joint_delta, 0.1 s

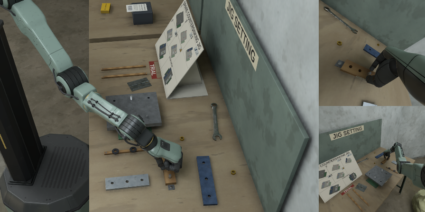R joints 41 46 52 26 -72 -46, 699 -416 36, 0 0 -100, 100 4 0, 9, tips 19 37 149, 21 76 150, 8 53 90, -13 49 80. Torso joints 630. Base. Camera 736 -1307 1223, -6 71 -70, 100 8 0

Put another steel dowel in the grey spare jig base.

R500500498500504499499t500500500i500499500m500500500r500500499
